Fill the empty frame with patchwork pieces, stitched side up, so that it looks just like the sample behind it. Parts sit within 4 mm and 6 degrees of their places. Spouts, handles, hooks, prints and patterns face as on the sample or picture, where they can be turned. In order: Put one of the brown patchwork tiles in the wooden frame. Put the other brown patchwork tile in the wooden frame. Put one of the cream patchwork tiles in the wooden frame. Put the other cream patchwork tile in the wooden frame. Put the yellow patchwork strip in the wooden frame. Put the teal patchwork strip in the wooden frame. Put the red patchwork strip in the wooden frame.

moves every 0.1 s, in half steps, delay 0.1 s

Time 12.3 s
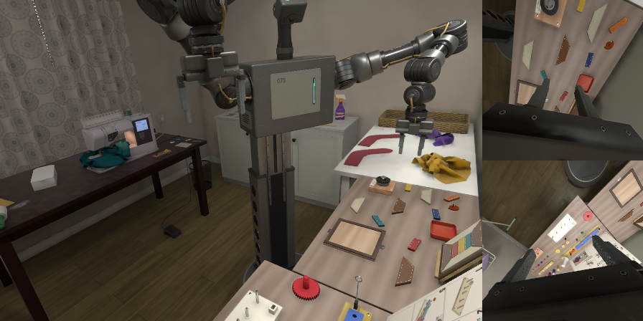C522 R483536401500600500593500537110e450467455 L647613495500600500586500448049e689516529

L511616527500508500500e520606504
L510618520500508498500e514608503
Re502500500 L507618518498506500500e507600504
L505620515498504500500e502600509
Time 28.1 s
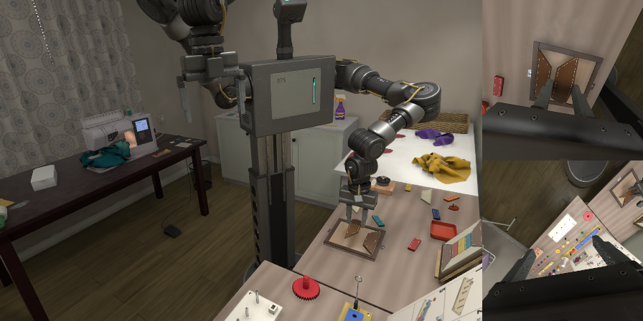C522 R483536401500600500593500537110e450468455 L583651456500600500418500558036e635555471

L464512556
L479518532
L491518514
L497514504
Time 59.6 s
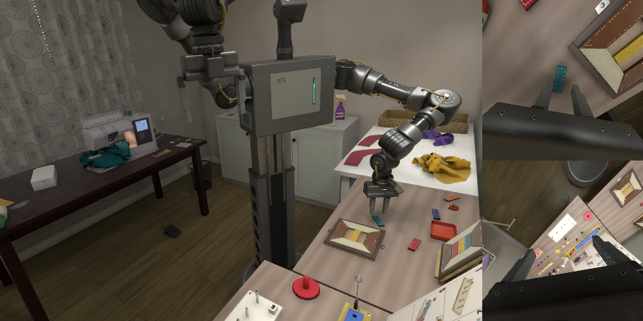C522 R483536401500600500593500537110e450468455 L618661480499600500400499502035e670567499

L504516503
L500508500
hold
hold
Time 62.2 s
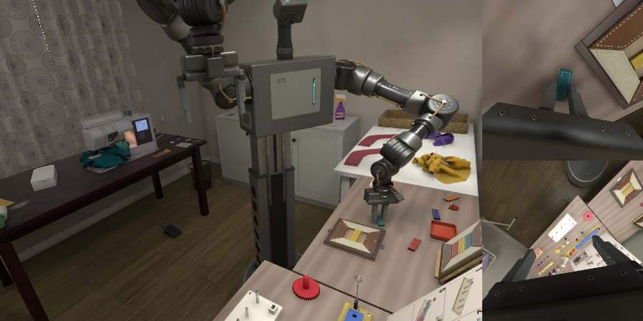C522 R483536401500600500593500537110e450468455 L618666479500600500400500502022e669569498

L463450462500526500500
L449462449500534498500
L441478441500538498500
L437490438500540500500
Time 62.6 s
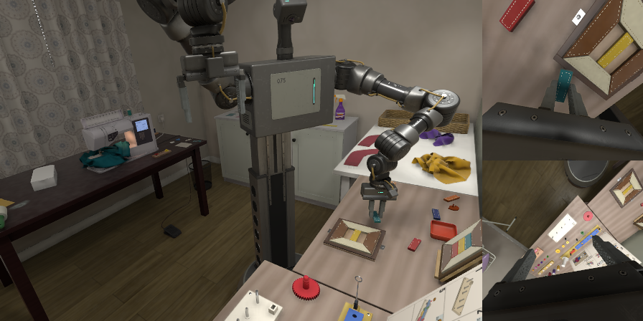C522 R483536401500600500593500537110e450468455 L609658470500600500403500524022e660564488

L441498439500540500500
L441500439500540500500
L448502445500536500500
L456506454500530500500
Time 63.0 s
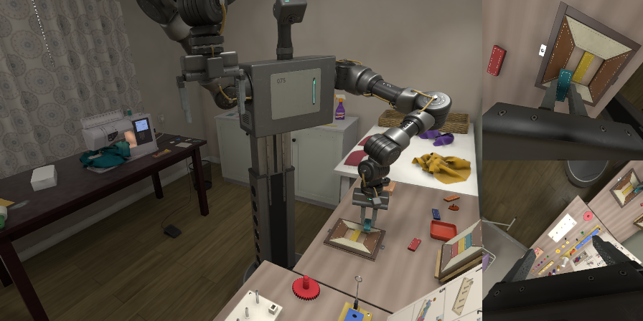C522 R483536401500600500593500537110e450468455 L597658458500600500413500549022e647563478

L469512469498522500500
L483520484498512502500
L495520495
L500512500
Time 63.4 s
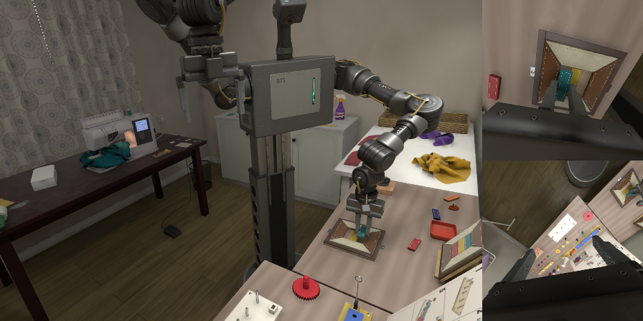C522 R483536400500600500593500537110e450468455 L593662453500600500418500558022e642565476

L500504500500500500500
hold
hold
hold
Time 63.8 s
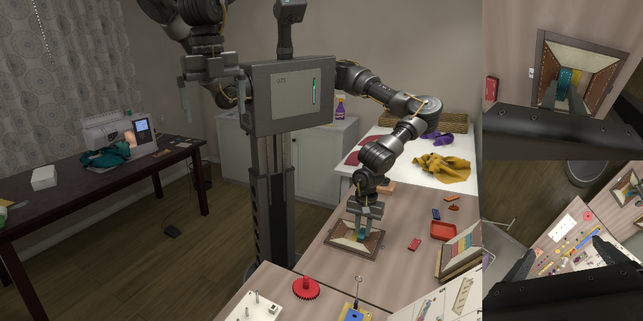C522 R483536400500600500593500537110e450468455 L592662453500600500418500558022e642566476

hold
hold
L502504500
L500508500
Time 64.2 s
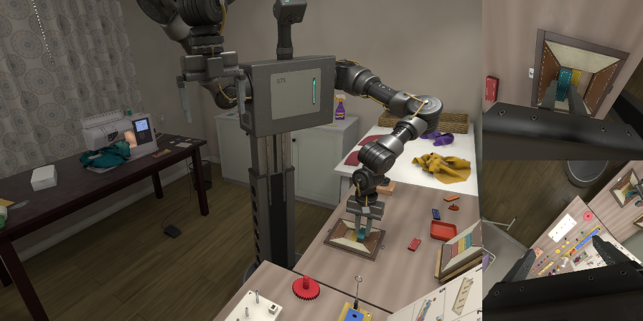C522 R483536401500600500593500537110e450468455 L593662453500600500418500558022e642566476

L500512500500500502500
L500512500
L502510500
L500508500
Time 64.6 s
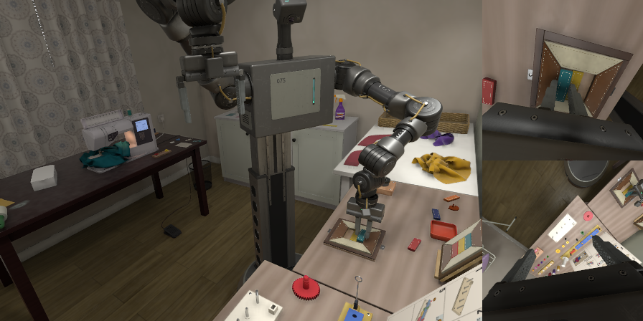C522 R483536400500600500593500537110e450468455 L593665453499600500418499558022e642567477

L500506500
L500504502500500500505
hold
hold
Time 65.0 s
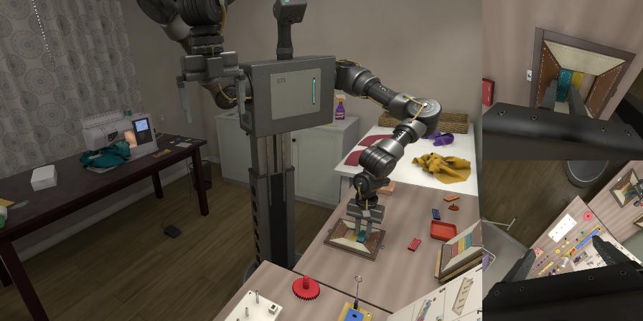C522 R483536400500600500593500537110e450468455 L593666453499600500418499558027e642568477

L500500500
L500498500
L502488498500502500500
L511476496
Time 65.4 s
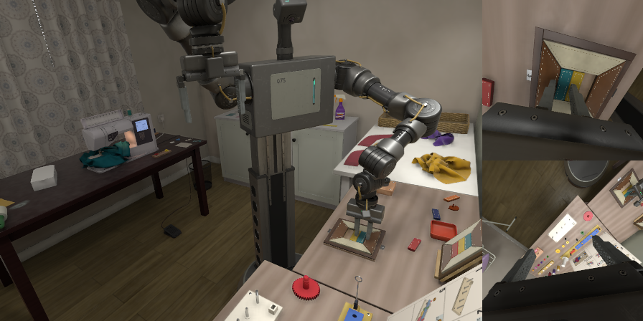C522 R483536400500600500593500537110e450468455 L593665453499600500419499558027e642567477

L537470491500504500500
L566470485500508498500
L596480479500512498500e555464521
L611492476500514500508e558464526
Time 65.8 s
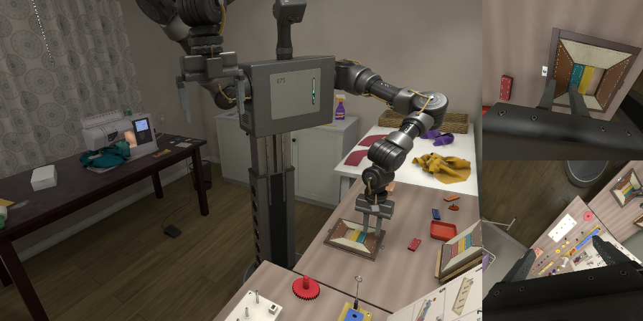C522 R483536401500600500593500537110e450468455 L604659450500600500422500562027e649561479

L618498473500514500500e555474530
L616500472500514500500
L599504477500512500500
L577508483500510500500
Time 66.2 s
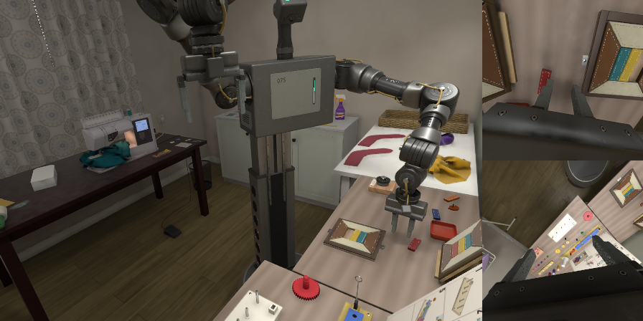C522 R483536400500600500593500537110e450468455 L627659445499600500428500569035e659557485

L547514489
L522518494
L506516499
L500510500500502500500
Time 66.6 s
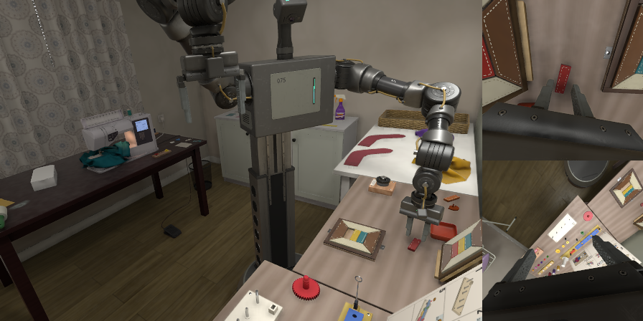C522 R483536400500600500593500537110e450468455 L633663444500600500430499571035e660558486

hold
hold
hold
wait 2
L500512500
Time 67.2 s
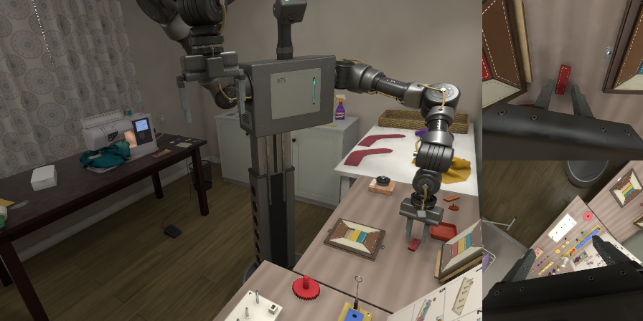C522 R483536401500600500593500537110e450468455 L633663444499600500430499572035e660559486

L500522498
L500530500
L500524500
L500518502
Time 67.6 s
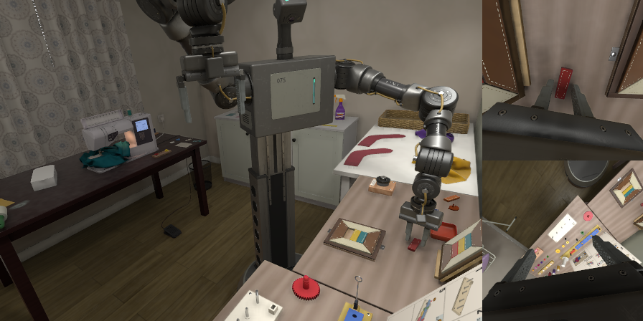C522 R483536400500600500593500537110e450468455 L633668444499600501430499572035e658562486

L498510500
hold
L500502500
hold
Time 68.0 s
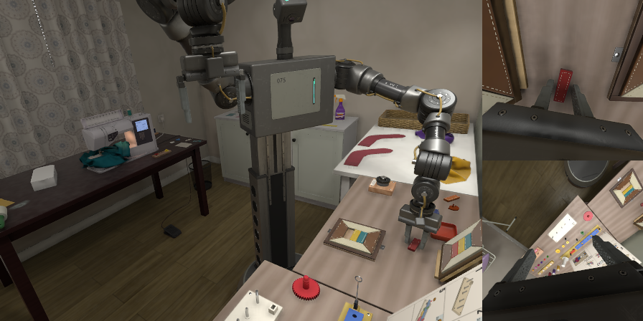C522 R483536401500600500593500537110e450468455 L633669443500600500430499572035e658563486

L500500500498498500486
hold
L500500500500500500500
hold
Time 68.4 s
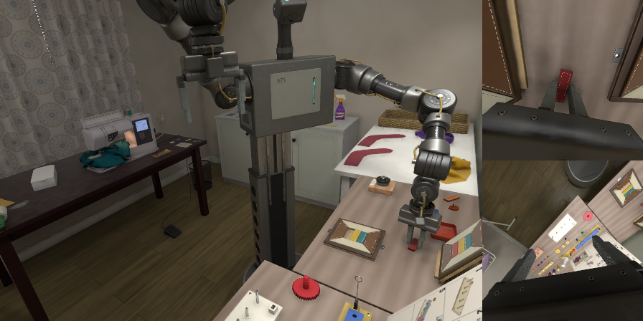C522 R483536401500600500593500537110e450468455 L633669443500600500430500571022e658563486

L500494500
L498482502
L483464505500498500500
L461450512500496500500
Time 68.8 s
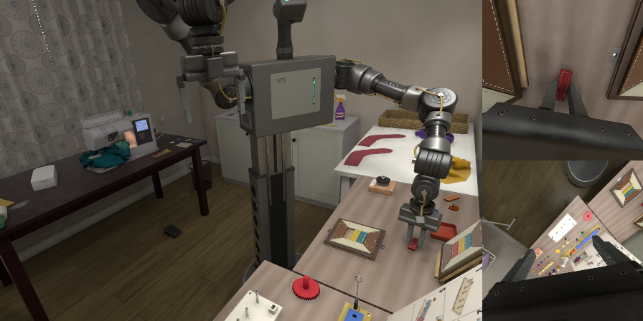C522 R483536400500600500593500537110e450468455 L632666444500600500430500571022e659561486

L432450525500492498500
L405462534500490500500
L389480537500490500500
L382492537500488500500
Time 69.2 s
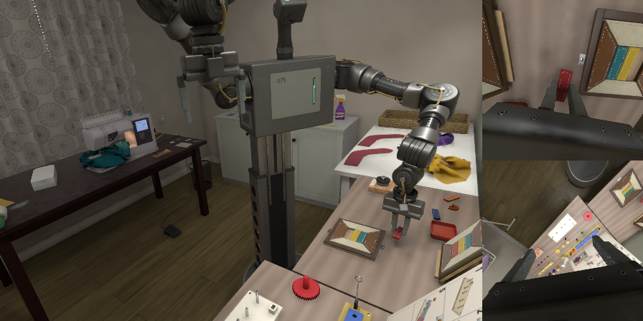C522 R483536401500600500593500537110e450468455 L615658449500600499426500567022e656559483

L384498538502488500500
L384500540502488500500
L395504536500490500500e431518468
L408506530500490500500
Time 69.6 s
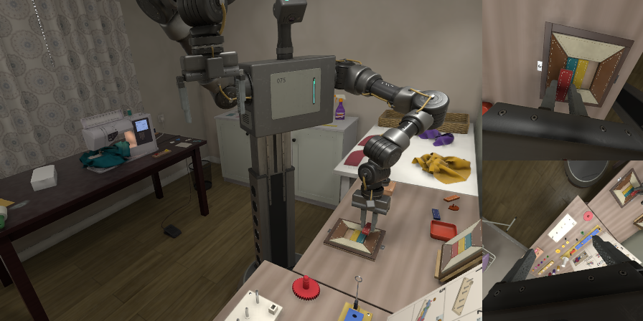C522 R483536400500600500593500537110e450468455 L592658457500600500420500561022e643563476

L438512522
L465518513
L489520504500498500500
L498512500
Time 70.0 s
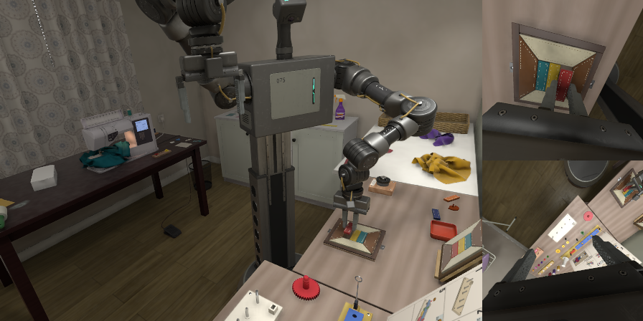C522 R483536400500600500593500537110e450468455 L583661460500600500419500558022e636567474

L500506500
hold
hold
hold
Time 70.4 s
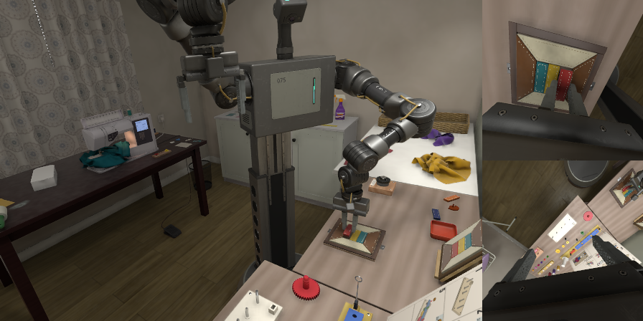C522 R483536401500600500593500537110e450468455 L583662460500600500418500558022e636567474

hold
hold
L502504500500500502500
L502508502498500502500
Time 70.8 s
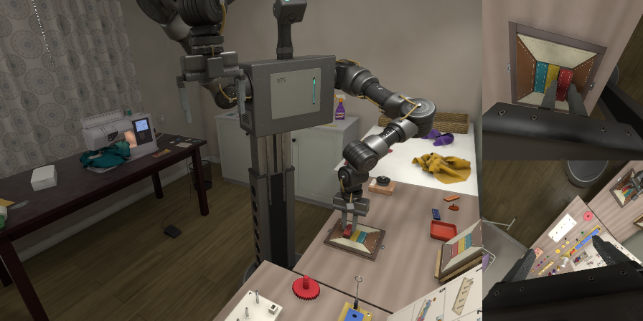C522 R483536400500600500593500537110e450468455 L583662460500600500418500558022e636567474

L502510502
L500512500
L500510500
L500510500
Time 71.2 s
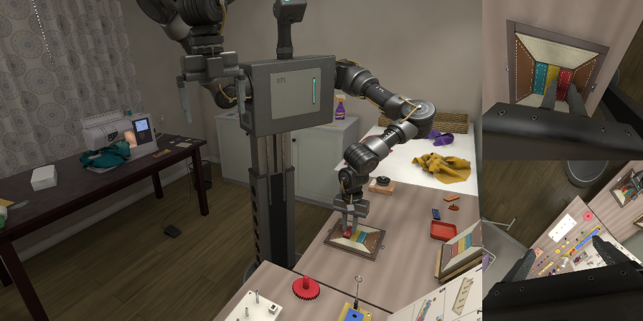C522 R483536401500600500593500537110e450468455 L583665460500600499418500558022e636569475

hold
L500504500500500500505
hold
hold
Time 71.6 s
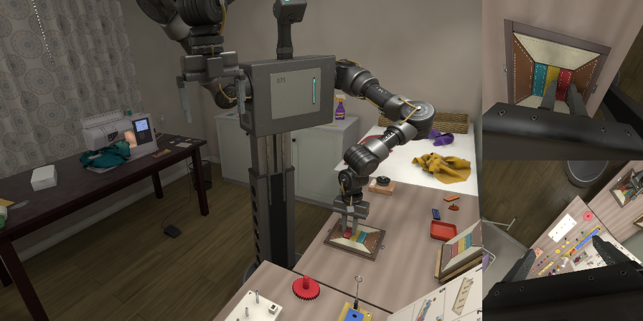C522 R483536401500600500593500537110e450468455 L583666460500600499418500558027e636569475

hold
L500498502
L500490502
L502478502502500498500
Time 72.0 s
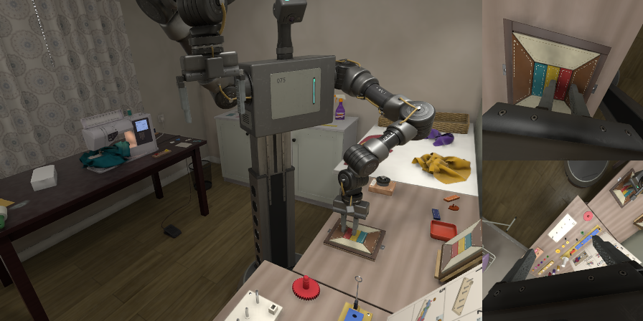C522 R483536400500600500593500537110e450468455 L583665460500600499418500558027e636569475

L509456506
L518438512502500500540e522446492
L539432528500500500540e545434501
L562438545500500500540e561422510
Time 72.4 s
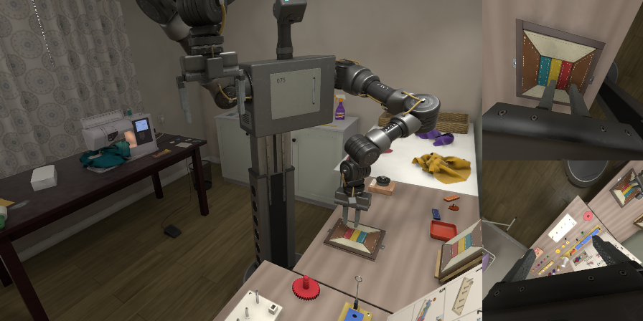C522 R483536400500600500593500537110e450468455 L587654463500600500418500558029e641560474

L578448557500500500540e574438527
L583456562502500500536e584448539
L583464562e586464550
L580468559
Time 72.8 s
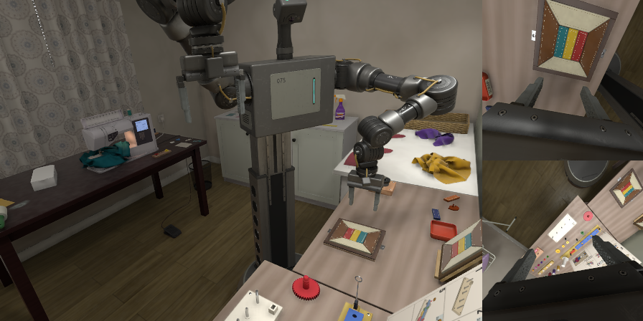C522 R483536401500600500593500537110e451468455 L603645474500600500418500558080e657549481

L567474550
L551482539
L532490523
L516494511
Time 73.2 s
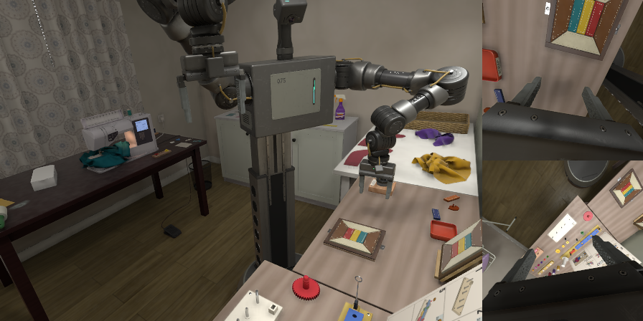C522 R483536401500600500593500537110e451468455 L614641483500600500418500558080e668546490

L505498503
hold
hold
hold
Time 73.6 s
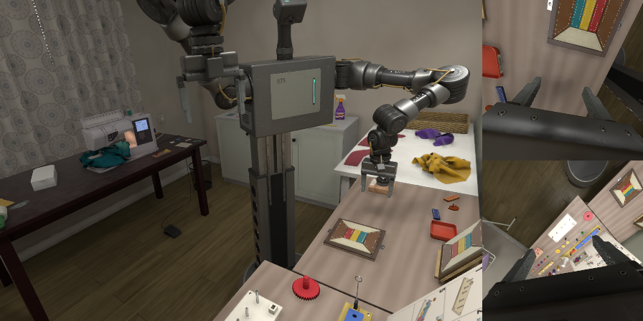C522 R483536400500600500593500537110e451468455 L615641483500600500418500558080e669545491

hold
hold
hold
hold
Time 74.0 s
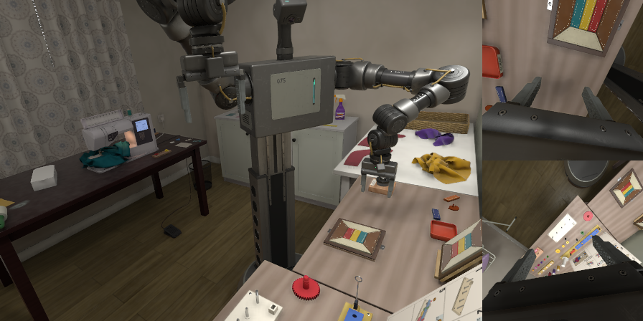C522 R483536401500600500593500537110e451468455 L615641483500600500418500558080e669545491

hold
hold
hold
hold
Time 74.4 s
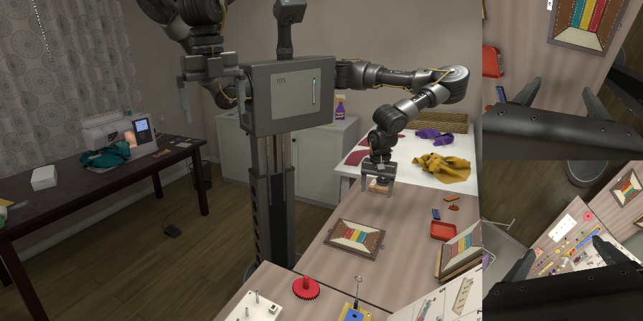C522 R483536400500600500593500537110e451468455 L615641483500600500418500558080e669545491

done
